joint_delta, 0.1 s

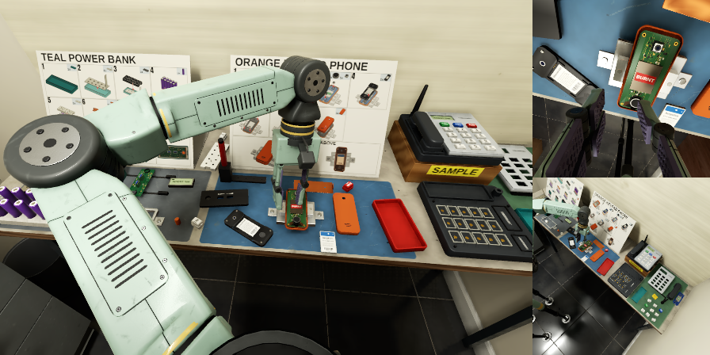R joints -54 105 82 111 62 101 107, 611 -20 885, -26 4 -97, 21 -97 -10, 36. Torso joints 587. Base. Head 4 45. Camera 237 5 1319, 70 5 -71, 6 -100 0

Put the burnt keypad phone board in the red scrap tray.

R569515548461494509600500 T501 B500500500 E499500
